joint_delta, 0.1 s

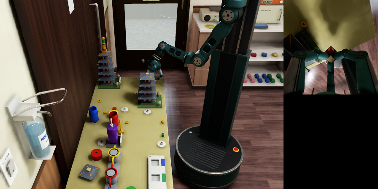R joints 90 18 83 35 -81 120, 139 -439 824, 0 -1 -100, -87 49 0, 17, tips 0 -16 136, 15 9 136, -15 9 136. Torso joints 716. Base. Camera 1545 343 1808, -69 -44 -57, -53 85 -1

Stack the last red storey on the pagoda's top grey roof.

R473511599476430601485t500516488i478487480m522488480 B500500500
